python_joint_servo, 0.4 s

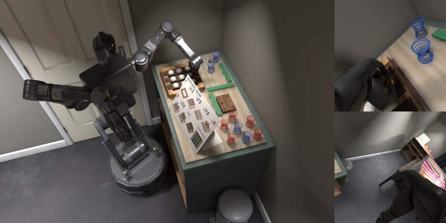R joints -10 145 39 114 -63 58 -124, 397 -175 463, 0 0 -100, 100 0 0, 96, tips 15 -12 123, 21 106 124, 4 106 125, -13 107 122, -28 104 102. L joints 74 112 -104 109 64 -92 147, 89 646 91, -1 1 -100, 82 -58 -2, 3, tips 18 -34 106, 18 -61 107, 6 -45 63, -10 -42 56, -22 -41 51. Torso joints 369. Base. Camera 1188 -463 1607, -50 36 -79, 66 75 -8
right.servo_j([-0.169, 2.539, 0.678, 1.988, -1.101, 1.017, -2.170])
right.gripper.move(0.096)
right.move_thumb(0.015, -0.012, 0.123)
right.move_index(0.021, 0.106, 0.124)
right.move_middle(0.004, 0.106, 0.125)
right.move_ring(-0.013, 0.107, 0.122)
right.move_little(-0.028, 0.104, 0.102)
left.servo_j([1.298, 1.955, -1.821, 1.895, 1.109, -1.606, 2.569])
left.gripper.move(0.003)
left.move_thumb(0.018, -0.034, 0.106)
left.move_index(0.018, -0.061, 0.107)
left.move_middle(0.006, -0.045, 0.063)
left.move_ring(-0.010, -0.042, 0.056)
left.move_little(-0.022, -0.041, 0.051)
torso.move(0.369)
base.move(0.000, 0.000, 0.000)

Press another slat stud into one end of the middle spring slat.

left.servo_j([1.293, 1.946, -1.837, 1.892, 1.106, -1.590, 2.584])
left.gripper.move(0.000)
left.move_thumb(0.019, -0.053, 0.095)
left.move_index(0.022, -0.042, 0.094)
left.move_ring(-0.011, -0.042, 0.056)
left.move_little(-0.021, -0.041, 0.051)
